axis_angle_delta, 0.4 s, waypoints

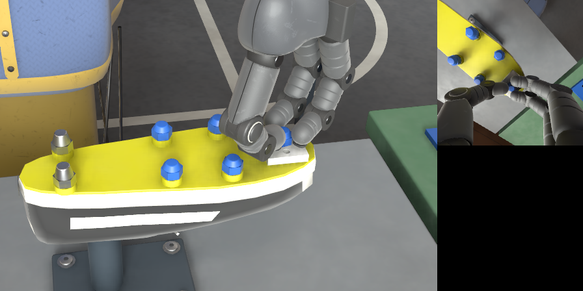R 551 332 174, 0 0 -100, -65 76 0, 2, tips 0 -14 159, 15 10 160, -15 11 161. Camera 1050 174 568, -77 16 -61, 17 99 4

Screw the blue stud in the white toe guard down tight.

position: -0.2 -0.1 0.0; rotation: 0.00 0.00 -1.00 39.4; gripper: 0.0; thumb: 0.0 0.5 -0.2; index: 0.0 -0.3 -0.2; middle: 0.0 -0.4 -0.2
